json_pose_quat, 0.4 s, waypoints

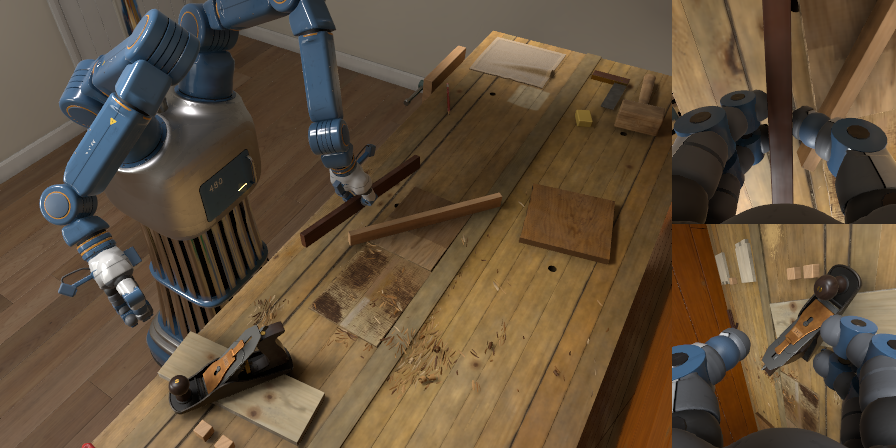R 419 -459 220, 73 -19 -66, -64 16 -76, 48, tips 0 -36 116, 15 34 117, -15 34 117. L 521 99 97, 15 30 -94, 98 -17 10, 9, tips 0 15 115, 15 -17 118, -15 -18 117. Camera 1050 -720 1013, -41 56 -72, 83 56 -4
{"right": {"position": [0.419, -0.459, 0.220], "rotation": [0.252, -0.558, 0.719, -0.329], "gripper": 0.048, "thumb": [0.000, -0.036, 0.116], "index": [0.015, 0.034, 0.117], "middle": [-0.015, 0.034, 0.117]}, "left": {"position": [0.521, 0.099, 0.097], "rotation": [0.067, -0.747, -0.642, -0.158], "gripper": 0.009, "thumb": [0.000, 0.015, 0.115], "index": [0.015, -0.017, 0.118], "middle": [-0.015, -0.018, 0.117]}}

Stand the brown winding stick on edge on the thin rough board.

{"right": {"thumb": [0.000, -0.036, 0.115], "index": [0.015, 0.035, 0.117]}, "left": {"position": [0.582, 0.016, 0.097], "rotation": [0.027, -0.868, -0.469, -0.162], "gripper": 0.000, "thumb": [0.000, -0.003, 0.102], "index": [0.016, 0.003, 0.105], "middle": [-0.015, 0.000, 0.106]}}
